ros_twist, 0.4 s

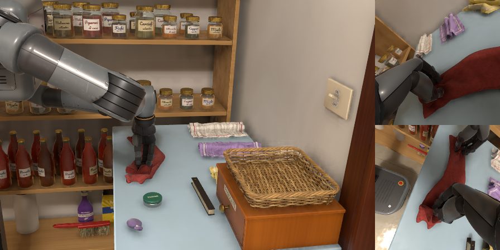R 398 22 43, -14 -51 -85, 25 81 -53, 0, tips 17 46 120, 24 55 124, 6 57 124, -13 50 121. L 431 274 19, 2 0 -100, -96 -28 -2, 14, tips 17 -32 123, 25 -61 124, 6 -63 124, -13 -57 121. Base. Camera 342 -1144 630, 17 92 -36, 99 -16 4

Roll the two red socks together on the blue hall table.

right_twist: {linear: {x: 0.007, y: 0.026, z: 0.003}, angular: {x: -0.42, y: 0.14, z: 0.00}}
right_gripper: {position: 0.000}
right_thumb: {thumb_x: 0.000, thumb_y: 0.000, thumb_z: 0.000}
right_index: {index_x: 0.000, index_y: 0.000, index_z: 0.000}
right_middle: {middle_x: 0.000, middle_y: -0.003, middle_z: -0.001}
right_ring: {ring_x: 0.000, ring_y: 0.000, ring_z: 0.000}
left_twist: {linear: {x: 0.000, y: 0.000, z: 0.000}, angular: {x: 0.00, y: 0.00, z: 0.00}}
left_gripper: {position: 0.015}
left_thumb: {thumb_x: 0.000, thumb_y: 0.000, thumb_z: 0.000}
left_index: {index_x: 0.000, index_y: 0.000, index_z: 0.000}
left_middle: {middle_x: 0.000, middle_y: 0.000, middle_z: 0.000}
left_ring: {ring_x: 0.000, ring_y: 0.000, ring_z: 0.000}
cmd_vel: {linear: {x: 0.000, y: 0.000}, angular: {z: 0.000}}
